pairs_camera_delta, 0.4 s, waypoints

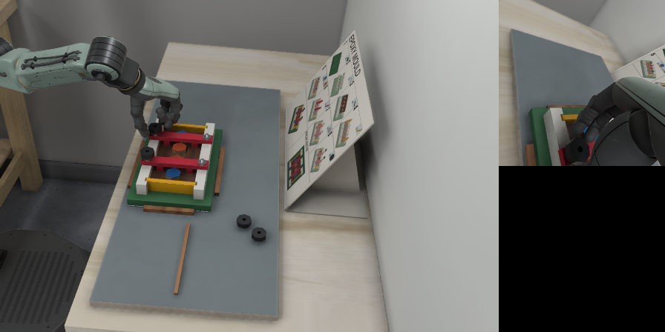R -225 -97 1333, -6 77 63, 70 -42 58, 41, tips 19 26 149, 31 86 150, 9 86 150, -13 49 80. Base. Camera 892, 7 -77 -64

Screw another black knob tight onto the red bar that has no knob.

position x=+0 y=+2 z=+1 rotation rx=+0.1 ry=-1.3 rz=-1.0 grip=-14 thumb thumb_x=+0 thumb_y=+4 thumb_z=+0 index index_x=+0 index_y=-11 index_z=+0 middle middle_x=+0 middle_y=-9 middle_z=+0 ring ring_x=+0 ring_y=+0 ring_z=+0 | base forward=+0 left=+0 turn_left=+0.0
